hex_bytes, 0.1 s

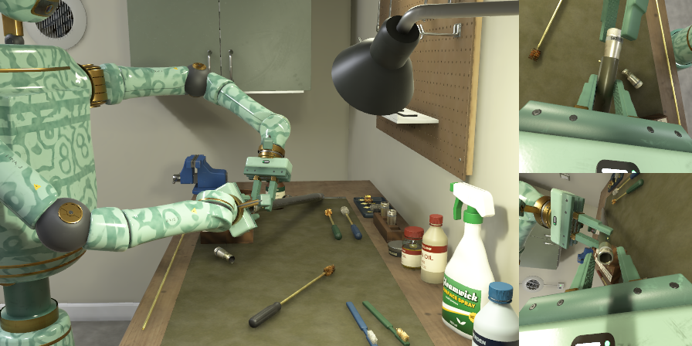R -29 344 1260, 32 22 92, 43 83 -35, 37. L 0 357 1332, -19 84 -51, -93 1 37, 28. Base. Camera 1397, 0 20 98, 100 1 0

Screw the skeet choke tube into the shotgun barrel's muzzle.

7FC7F97FB7F480056BA94800800800800800800FEE800800800
